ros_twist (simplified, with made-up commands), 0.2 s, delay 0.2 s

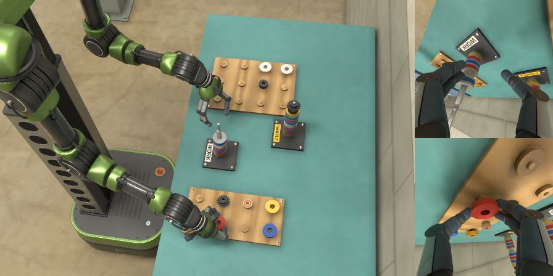R 535 -287 28, 28 41 -87, -70 70 10, 37, tips 0 -27 144, 12 28 146, -12 26 146. L 476 70 122, 23 -44 -87, 70 70 -17, 64, tips 0 40 145, 12 -40 146, -12 -42 146. Base. Camera 672 -815 1604, -13 47 -87, 99 16 -6

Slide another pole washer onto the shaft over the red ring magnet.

right_twist: {linear: {x: -0.011, y: 0.087, z: 0.194}, angular: {x: 0.00, y: 0.00, z: 0.00}}
right_gripper: {position: 0.022}
right_thumb: {thumb_x: 0.000, thumb_y: 0.000, thumb_z: 0.000}
right_index: {index_x: 0.000, index_y: 0.000, index_z: 0.000}
right_middle: {middle_x: 0.000, middle_y: 0.000, middle_z: 0.000}
left_twist: {linear: {x: 0.085, y: 0.207, z: -0.039}, angular: {x: 0.02, y: -0.01, z: 0.07}}
left_gripper: {position: 0.063}
left_thumb: {thumb_x: 0.000, thumb_y: 0.000, thumb_z: 0.000}
left_index: {index_x: 0.000, index_y: 0.000, index_z: 0.000}
left_middle: {middle_x: 0.000, middle_y: 0.000, middle_z: 0.000}
cmd_vel: {linear: {x: 0.000, y: 0.000}, angular: {z: 0.00}}
